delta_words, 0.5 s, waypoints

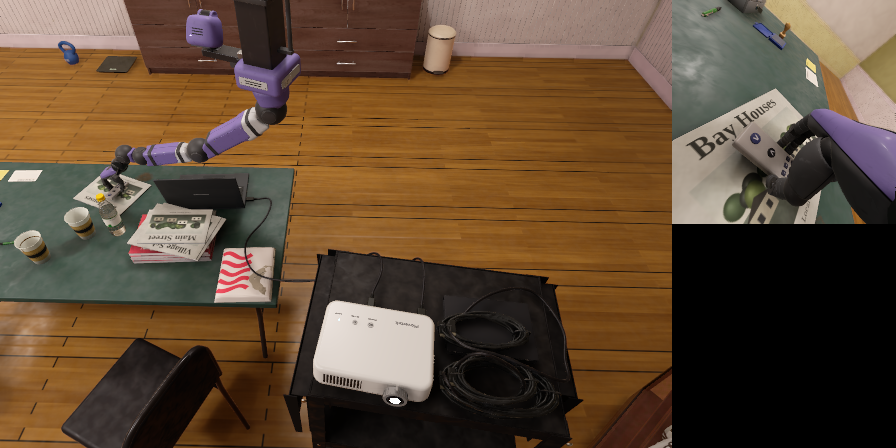R -975 1356 1434, 0 100 0, -98 0 21, 37, tips 15 18 122, 24 70 123, 6 70 123, -8 29 64, -17 31 56. Base. Camera 2128, 1 74 67, 100 -1 0

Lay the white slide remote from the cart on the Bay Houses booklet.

R down 7 tipaway 0 close 15t501518496i499491499m500493498r500500499l501500501 B500500500
